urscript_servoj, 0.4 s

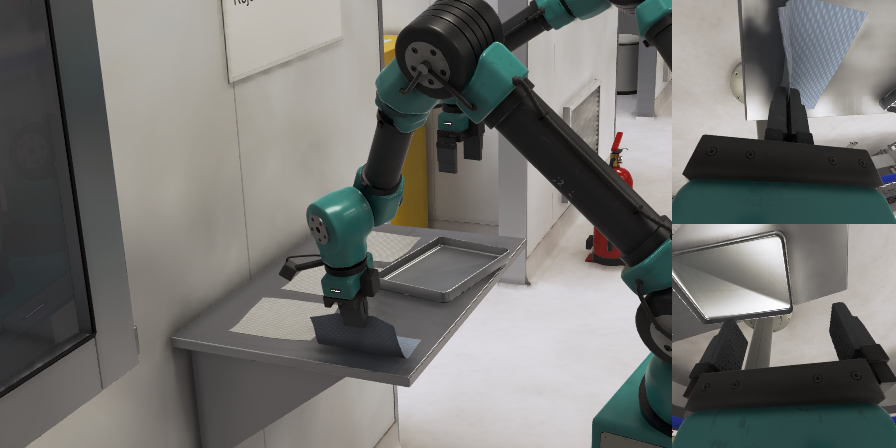R joints -3 33 93 -24 57 17, 652 -313 200, 0 0 -100, 0 -100 0, 94. L joints -6 37 114 -16 29 29, 575 194 71, 3 -22 -98, 15 -96 22, 2. Camera -325 1479 773, 55 -77 -32, -82 -57 -5
servoj([-0.0465, 0.5794, 1.6301, -0.4217, 0.9922, 0.2903]) # right
rq_move(0) # right
servoj([-0.1096, 0.6482, 1.9944, -0.2843, 0.5009, 0.5131]) # left
rq_move(250) # left

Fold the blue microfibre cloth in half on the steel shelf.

servoj([-0.2580, 0.7449, 1.9979, -0.7991, 0.7797, 1.1191]) # left
rq_move(255) # left
